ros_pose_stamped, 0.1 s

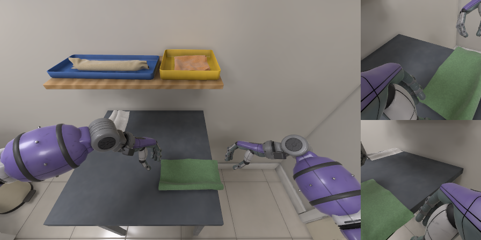R 449 -210 37, -27 48 -84, 89 46 -2, 27, tips 15 26 124, 21 67 125, 4 68 125, -13 68 121. L 427 104 75, -29 -17 -94, -84 52 16, 33, tips 15 -23 125, 21 -71 125, 4 -71 125, -13 -71 122. Base. Head 0 45. Camera 166 0 560, 71 0 -70, 0 -100 0
right_pose: {position: {x: 0.4486, y: -0.2104, z: 0.0374}, orientation: {x: -0.499, y: -0.818, z: -0.140, w: 0.250}}
right_gripper: {position: 0.0266}
right_thumb: {thumb_x: 0.0148, thumb_y: 0.0257, thumb_z: 0.1243}
right_index: {index_x: 0.0208, index_y: 0.0669, index_z: 0.1254}
right_middle: {middle_x: 0.0043, middle_y: 0.0677, middle_z: 0.1252}
right_ring: {ring_x: -0.0125, ring_y: 0.0676, ring_z: 0.1213}
left_pose: {position: {x: 0.4271, y: 0.1036, z: 0.0751}, orientation: {x: 0.488, y: -0.856, z: 0.001, w: 0.170}}
left_gripper: {position: 0.0326}
left_thumb: {thumb_x: 0.0149, thumb_y: -0.0232, thumb_z: 0.1246}
left_index: {index_x: 0.0211, index_y: -0.0707, index_z: 0.1251}
left_middle: {middle_x: 0.0041, middle_y: -0.0708, middle_z: 0.1255}
left_ring: {ring_x: -0.0125, ring_y: -0.0712, ring_z: 0.1219}
base: {forward: 0.0000, left: 0.0000, turn_left: 0.000}
head: {pan: -0.001, tilt: 0.780}

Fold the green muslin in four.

right_pose: {position: {x: 0.4444, y: -0.2105, z: 0.0322}, orientation: {x: -0.457, y: -0.844, z: -0.184, w: 0.211}}
right_gripper: {position: 0.0289}
right_thumb: {thumb_x: 0.0149, thumb_y: 0.0250, thumb_z: 0.1245}
right_index: {index_x: 0.0208, index_y: 0.0689, index_z: 0.1254}
right_middle: {middle_x: 0.0043, middle_y: 0.0683, middle_z: 0.1251}
right_ring: {ring_x: -0.0125, ring_y: 0.0696, ring_z: 0.1213}
left_pose: {position: {x: 0.4174, y: 0.0901, z: 0.0717}, orientation: {x: 0.425, y: -0.893, z: 0.002, w: 0.146}}
left_gripper: {position: 0.0372}
left_thumb: {thumb_x: 0.0150, thumb_y: -0.0200, thumb_z: 0.1246}
left_index: {index_x: 0.0211, index_y: -0.0732, index_z: 0.1251}
left_middle: {middle_x: 0.0041, middle_y: -0.0734, middle_z: 0.1255}
left_ring: {ring_x: -0.0125, ring_y: -0.0739, ring_z: 0.1219}
base: {forward: -0.0001, left: 0.0000, turn_left: 0.000}
